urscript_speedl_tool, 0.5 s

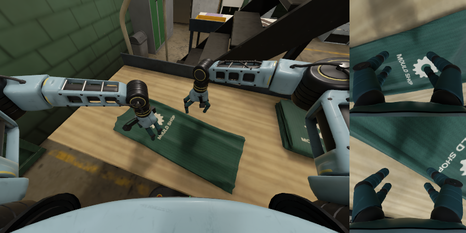R 109 475 390, 0 100 0, -100 0 -5, 74, tips 18 -45 131, 19 45 131, -19 45 131, -19 -46 131. L -116 474 265, 0 100 1, -71 -1 70, 75, tips 18 45 131, 19 -45 131, -19 -45 131, -19 45 131. Base. Head 0 54. Camera 571, 0 81 58, 100 0 0

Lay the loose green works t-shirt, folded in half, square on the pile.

speedl(in_tool([0.009, 0.062, 0.010, 0.01, -0.01, 0.54]), a=5) # right
rq_move(84) # right
set_thumb([0.000, 0.000, 0.000]) # right
set_index([0.000, 0.000, 0.000]) # right
set_middle([0.000, 0.000, 0.000]) # right
set_ring([0.000, 0.000, 0.000]) # right
speedl(in_tool([-0.009, -0.085, 0.010, 0.01, 0.01, -0.27]), a=5) # left
rq_move(84) # left
set_thumb([0.000, 0.000, 0.000]) # left
set_index([0.000, 0.000, 0.000]) # left
set_middle([0.000, 0.000, 0.000]) # left
set_ring([0.000, 0.000, 0.000]) # left
set_base([0.000, 0.000, 0.000])
set_head([0.00, 0.00])
